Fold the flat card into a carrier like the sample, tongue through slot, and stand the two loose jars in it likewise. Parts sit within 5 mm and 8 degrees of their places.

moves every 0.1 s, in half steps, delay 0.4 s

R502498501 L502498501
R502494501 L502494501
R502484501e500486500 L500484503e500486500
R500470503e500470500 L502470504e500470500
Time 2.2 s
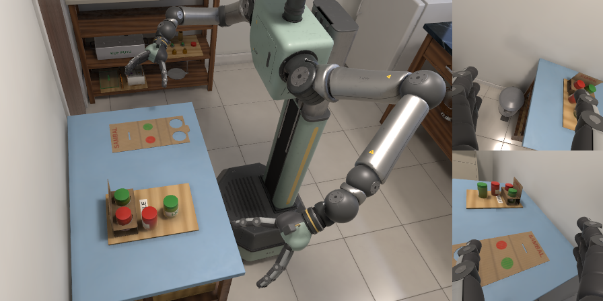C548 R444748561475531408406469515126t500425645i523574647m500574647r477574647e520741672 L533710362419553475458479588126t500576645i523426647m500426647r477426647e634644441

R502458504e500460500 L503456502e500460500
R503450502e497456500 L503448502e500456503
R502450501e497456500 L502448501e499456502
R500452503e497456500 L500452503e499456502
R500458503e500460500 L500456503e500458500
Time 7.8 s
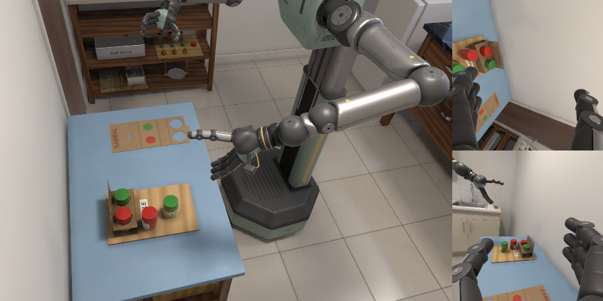C548 R457705567495491401403477507097t500443647i523558648m500558648r477558648e526719679 L500693424410543500457410495126t500576645i523426647m500426647r477426647e638648447

R504552488513492493500 L408500601568482498500
R505552494515492494500 L416504607576478494500
R508554496515492494500 L425512614585474488500
R510552500518492494500 L432514615588472485500
R509552502518492494500 L437518616590470482500
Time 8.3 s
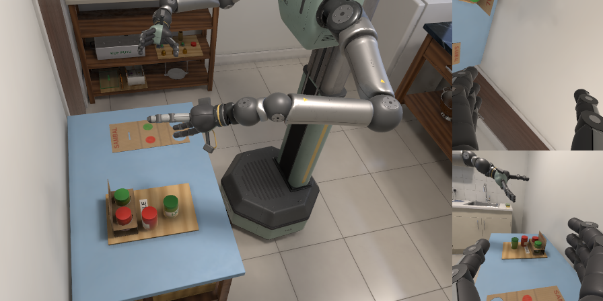C548 R457717560506496400402482495107t500437645i523562646m500562646r477562646e518717672 L473694450408537512464430438126t500576645i523426647m500426647r477426647e615668443

R506552505518492494500 L445524609592466481500
R507552508519492495500 L455534599593464479500
R506550515521492493500 L472546585589460478500
R506550518521494493500 L486560573585456476500
R507548521519494495500 L496566560582456473500
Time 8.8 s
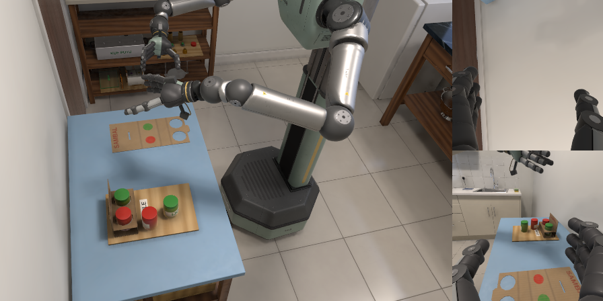C548 R458733559513510401402490486108t500436645i523562646m500562646r477562646e513714670 L451697479408534518481501402126t500576645i523426647m500426647r477426647e591686450

R507548523521494496500 L499572556582454473500
R503546525522496495500 L503574551579452473500
R503546525522496495500 L512582550578450472500
R505544522519494495500 L524588544575444473500
R504542518517494495500 L537592540571440472500e516562574
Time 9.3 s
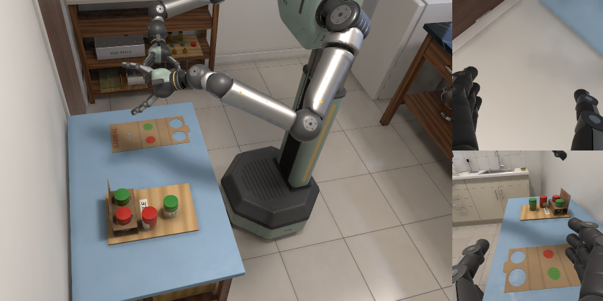C548 R460748563521526406402499478108t500436645i523562646m500562646r477562646e508710668 L443712500409540513523574436126t500576645i523426647m500426647r477426647e578704465

R504540511514496496500 L548594533565440472500e523558574
R502540504511498499500 L553600529561438471500
R501536498 L556604529560436469500
R501532493503500500500 L552600528559438470500
R500530490503500500500 L540600521550446476500
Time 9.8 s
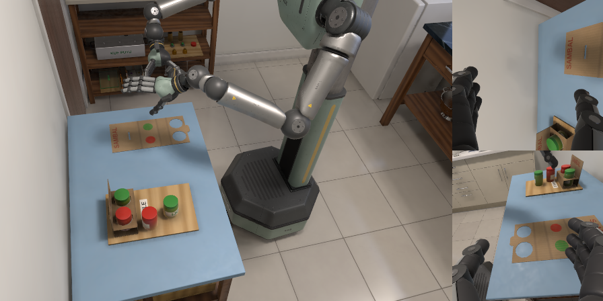C548 R460761570527542413404508474108t500436645i523562646m500562646r477562646e504705665 L447736513417556504555581518126t500576645i523426647m500426647r477426647e578722484

R499526489 L524600514540458481500
R500524490 L503588502524476489500e495504526
R500520490 L487576497509490495500
R501514493 L481558492
R502510494 L485542496
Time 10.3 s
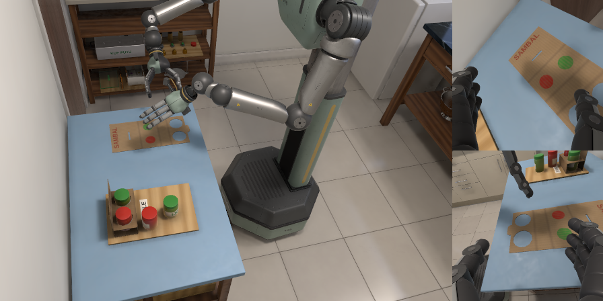C548 R459771569528546416404510474108t500436645i523562646m500562646r477562646e501705658 L461764520434575498541538583126t500576645i523426647m500426647r477426647e586736508

R504504498500500500500 L492520497
hold
L503498500
hold
hold
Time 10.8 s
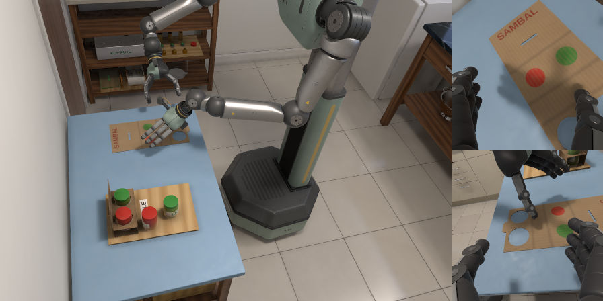C548 R458777567528547416404510474108t500436645i523562646m500562646r477562646e499705652 L458784520439579500533526591126t500576645i523426647m500426647r477426647e583736511

hold
R504496498 L503498500
R507494498 L504496501
hold
hold
hold
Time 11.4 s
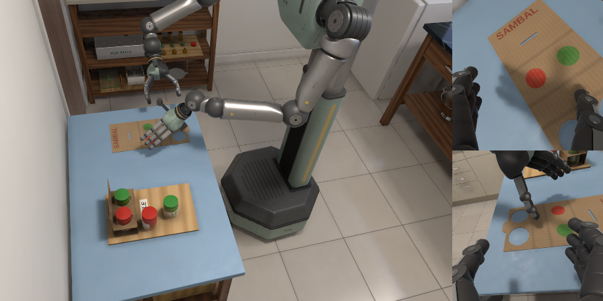C548 R458777568528547416404510474108t500436645i523562646m500562646r477562646e499705651 L458785520439579500533526591126t500576645i523426647m500426647r477426647e583735511

L505514494
R504498501 L509528492500498500500
R503498502 L512530497
L517522501500498503500
L538512510
R503500500500498500500 L566512516499500502500e558512487
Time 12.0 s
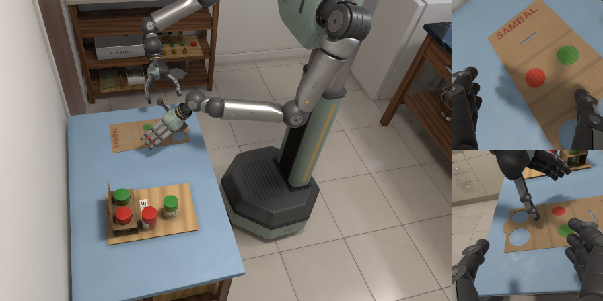C548 R459776567528547416404510474108t500436645i523562646m500562646r477562646e500705652 L458786520439579499533526591126t500576645i523426647m500426647r477426647e583736511

L584512520498502503500
R503498500 L590512522496502505500t500502499
R504498501 L587512522496502505500
L582512522495502503500t500503499
R502498501 L568512518495502503500
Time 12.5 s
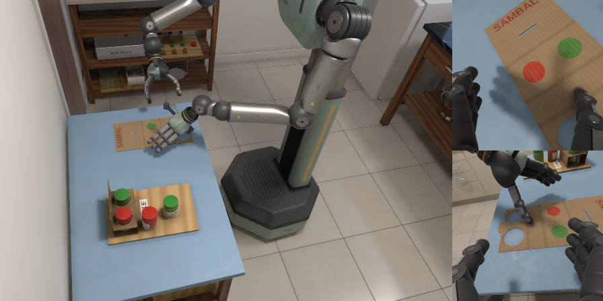C548 R459777568528547416404510473108t500436645i523562646m500562646r477562646e499704651 L466789521437578500531525592126t500574646i523426647m500426647r477426647e591737510

L549512513t500504498e535496482
L528512507t500504498
Lt500505498
R502498501 Lt500505498
hold
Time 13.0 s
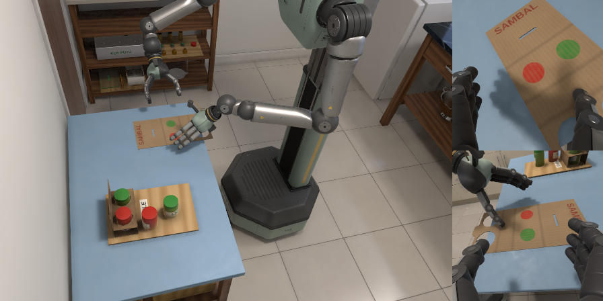C548 R459777568529547416404510473108t500436645i523562646m500562646r477562646e499704650 L485789526433574500529526592126t500574646i523426647m500426647r477426647e612739507

L510508503t500505498
L516492505493502499500
R504498501 L525478507493502502500t500505498
L546476513495502509500t500501499
L574490520497500513500t500498501
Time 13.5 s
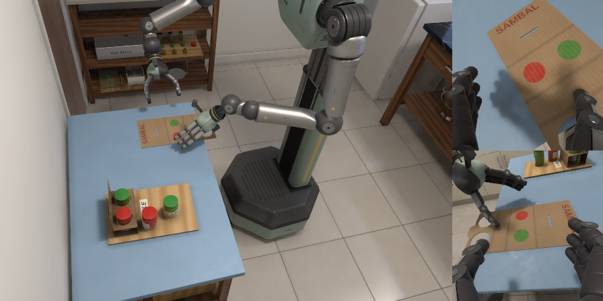C548 R458777568529547416404510473108t500436645i523562646m500562646r477562646e499704650 L488789527433574500529526592126t500574646i523426647m500426647r477426647e614738506

R507498501 L584498523500500516500t500497501
L574502520500500516500
L549512516497502513500
L521522509496504512500
R502500501 L505530504496504512500
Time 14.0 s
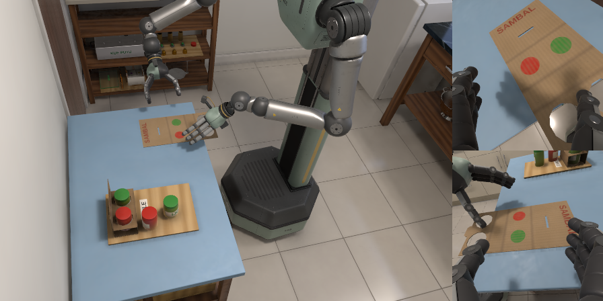C548 R458777569529547416404511473108t500436645i523562646m500562646r477562646e499704651 L497786530429571499528530591126t500578644i523426647m500426647r477426647e624737503

L499530502494504511500
R504500501 L496528502495504509500
L493522499497502508500
L496512499
Le492500494
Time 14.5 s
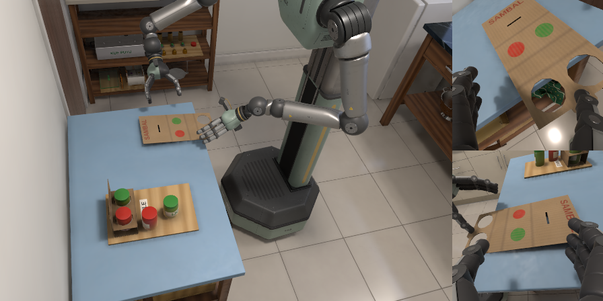C548 R459777569529547416404511473108t500436645i523562646m500562646r477562646e499704651 L508790534421562499526536590126t500576645i523426647m500426647r477426647e635734504

hold
hold
hold
hold
hold
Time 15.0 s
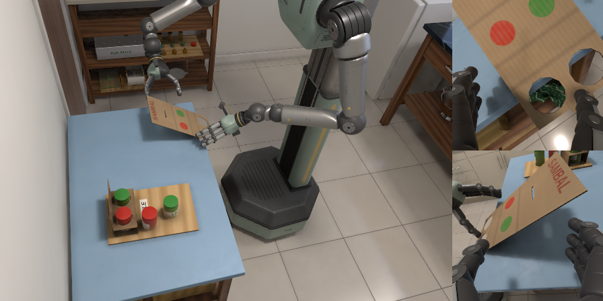C548 R459777569529547416404511473108t500436645i523562646m500562646r477562646e499704651 L507795534418557498526539588126t500576645i523426647m500426647r477426647e634734504

L502500501
hold
hold
hold
R511510483
